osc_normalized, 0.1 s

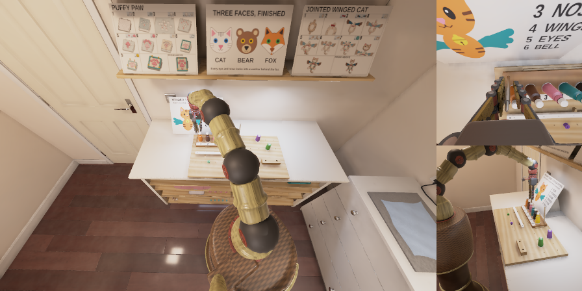R 798 -109 992, -1 0 -100, -51 -86 0, 20. Base. Camera 47 153 1812, 52 -31 -80, -50 -87 0

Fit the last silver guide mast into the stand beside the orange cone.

[0.000, 0.000, 0.000, 0.000, 0.000, 0.000, 0.64, 0.000, 0.000, 0.000]
